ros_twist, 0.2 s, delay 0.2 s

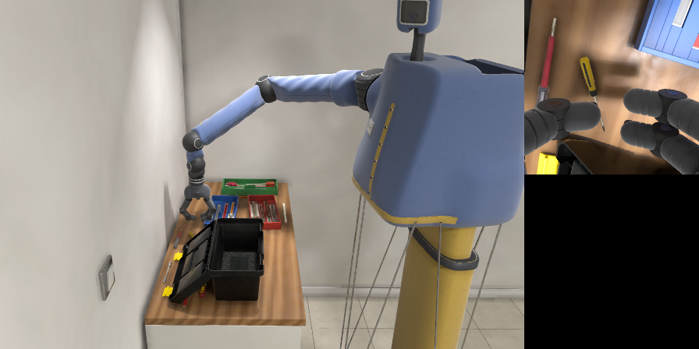R 722 -495 89, 0 -1 -100, -100 -5 0, 17, tips 0 -21 159, 15 19 160, -15 19 160. Base. Camera 718 1294 1061, -14 -91 -39, -99 15 1

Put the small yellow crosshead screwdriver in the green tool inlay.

twist: {linear: {x: 0.059, y: -0.040, z: -0.095}, angular: {x: 0.00, y: 0.04, z: 0.37}}
gripper: {position: 0.017}
thumb: {thumb_x: 0.000, thumb_y: 0.000, thumb_z: 0.000}
index: {index_x: 0.000, index_y: 0.000, index_z: 0.000}
middle: {middle_x: 0.000, middle_y: 0.000, middle_z: 0.000}
cmd_vel: {linear: {x: 0.000, y: 0.000}, angular: {z: 0.00}}
